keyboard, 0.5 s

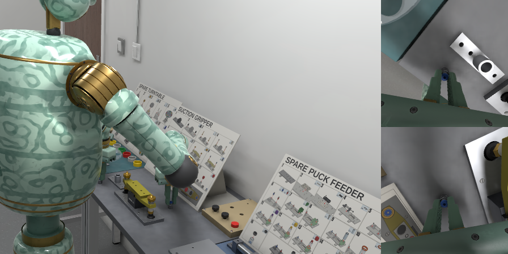R -17 712 1427, 0 100 1, -93 0 -36, 13. L -292 712 1591, 0 100 0, 88 0 -48, 13. Base. Camera 741, 2 30 96, 100 -7 0

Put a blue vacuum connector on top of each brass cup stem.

R> a1 r5 s1 q2 x5 L> r6 s1 q2 x10
